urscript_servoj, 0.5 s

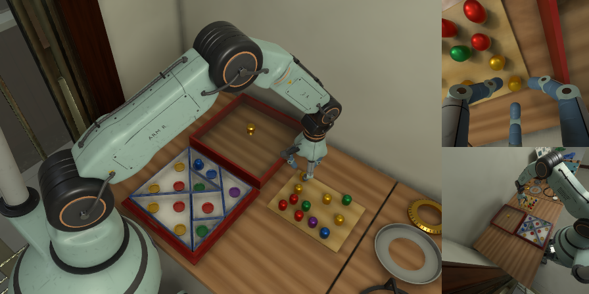R joints 22 48 81 5 43 -63, 524 -220 63, 0 1 -100, 79 62 0, 44, tips 0 -30 147, 26 15 147, -26 15 146. Torso joints 276. Base. Camera -145 -466 920, 50 43 -75, 64 -77 -1
servoj([0.3818, 0.8438, 1.4198, 0.0809, 0.7588, -1.1043])
rq_move(175)
set_thumb([0.000, -0.030, 0.147])
set_index([0.026, 0.015, 0.147])
set_middle([-0.026, 0.015, 0.146])
set_torso([0.276])
set_base([0.000, 0.000, 0.0000])

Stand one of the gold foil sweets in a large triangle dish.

servoj([0.3832, 0.8760, 1.3951, 0.0774, 0.7442, -1.1027])
rq_move(186)
set_thumb([0.000, -0.025, 0.147])
set_index([0.021, 0.013, 0.147])
set_middle([-0.022, 0.013, 0.146])
